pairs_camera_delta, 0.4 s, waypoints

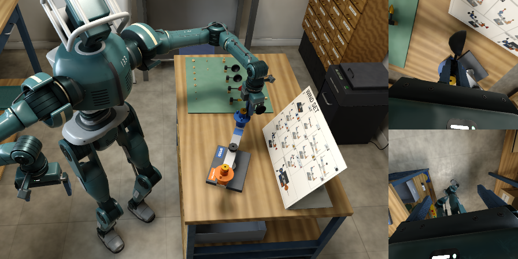R -440 194 1043, -4 68 73, -98 11 -16, 110. L 226 -75 1415, -3 68 73, 31 70 -64, 13. Base. Camera 1182, 4 -67 -74

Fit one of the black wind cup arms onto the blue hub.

R: position x=+0 y=+0 z=+0 | L: position x=+0 y=+4 z=+4 grip=-13 | base forward=+0 left=+0 turn_left=+0.0
